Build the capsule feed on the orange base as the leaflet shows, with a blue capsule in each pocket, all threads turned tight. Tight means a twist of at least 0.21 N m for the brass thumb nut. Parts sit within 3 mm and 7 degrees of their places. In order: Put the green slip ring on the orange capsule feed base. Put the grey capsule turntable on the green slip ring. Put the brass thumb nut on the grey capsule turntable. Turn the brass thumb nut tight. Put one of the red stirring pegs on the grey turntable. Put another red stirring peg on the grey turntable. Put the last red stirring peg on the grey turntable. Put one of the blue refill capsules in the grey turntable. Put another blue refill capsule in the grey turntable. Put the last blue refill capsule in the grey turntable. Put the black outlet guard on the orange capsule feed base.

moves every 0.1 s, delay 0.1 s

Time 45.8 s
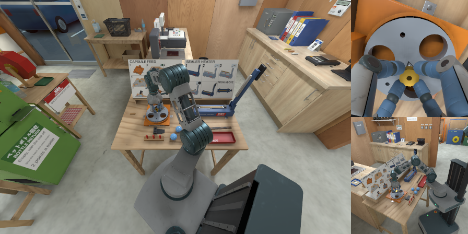C550 R464665410499600500456500410026t500477657i522500657m500522657r477500657e499565356 E448550

R501506500
R500507500
R500506500
R500506500500500499500
R500504500
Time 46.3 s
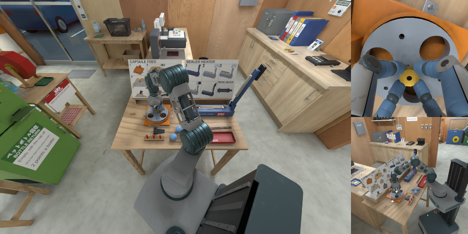C550 R464668410499600500456500410026t500477657i522500657m500522657r478500657e498566357 E448550

R500502500
hold
hold
R500501500500521500500
R500501500500542500500e501502500
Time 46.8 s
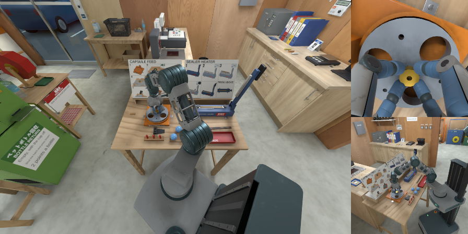C550 R464669410500600500454500411026t500477657i522500657m500522657r477500657e497567358 E448550

R500500500500551500500
R500500500500553500500
R500501500500553500500
R500501500500552500500
R501501500500552500500
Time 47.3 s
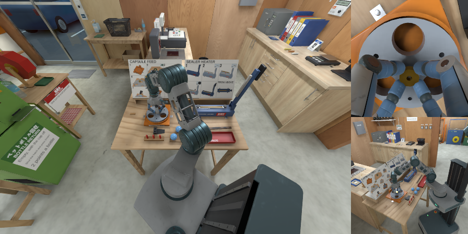C550 R464669410500600500401500485026t500477657i522500657m500522657r477500657e497566358 E448550

R500501500500552500500t500510496i481501491m501481491r518501491
R500500500500552500500i482501491m501481491r518501491e499500501
R501501500500552500500i482501491m501481491r518501491
R501501500500553500500i482501491m501481490r518501491
R500501500499553500500i481501491m501481490r517501491
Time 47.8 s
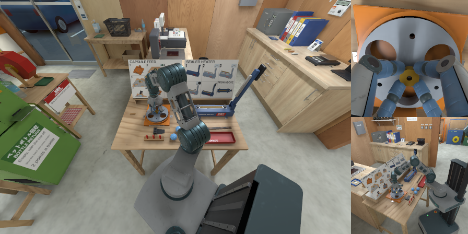C550 R464669410500600501431499572026t500477657i522500657m500522657r478500657e496565358 E448550

R500501500499552500500i481501491m501481490r518501491
R500501500500552500500i482501491m501481491r518501491
R500501500500552500500i482501491m501482491r517501491e500500500
R500501500500552500500i482501491m501482491r517501491
R500501500500552500500i482501491m501482491r517501491
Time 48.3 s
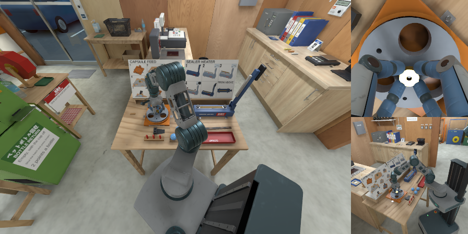C550 R464669410500600500520500598026t500477657i522500657m500522657r478500657e495564358 E448550

R500501500500552500500i482501491m501482491r517501491
R500500500500552500500i482501491m502482491r517501491
R500501500500552500500i482501491m502482491r518501491
R500501500500552500500i482501491m502482491r517501491e499499500
R500500500500552500500i482501491m502482491r518501491
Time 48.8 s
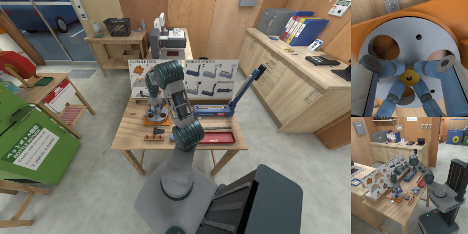C550 R464669410500600500592500540026t500477657i522500657m500522657r478500657e493563359 E448550

R500501500500553500500i482501491m502482491r517501491
R500501500500553500500i482501491m502482491r517501491
R500500500500552500500i482501491m502482491r517501491
R500501500500548500500i482501491m502482491
R500501500500531500500i482501491m502482491r518501491
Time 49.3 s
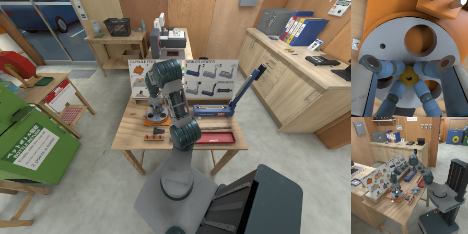C550 R464669410500600500585500448026t500477657i522500657m500522657r477500657e492561359 E448550

Ri482501491m502482491
Ri482501491m502482491
R500500500500500500500i482501491m502482491
Ri482501491m502482491
Ri482501491m502482491r517501492
Rt500508497i486501494m501486494r513500494
R499499500t500503499i495500498m500495498r505500498
R499498500500496500500t500499500i501500500m500501500r499500500
R499498501500477500500t500497500i503500500m500503500r497500500e504503500
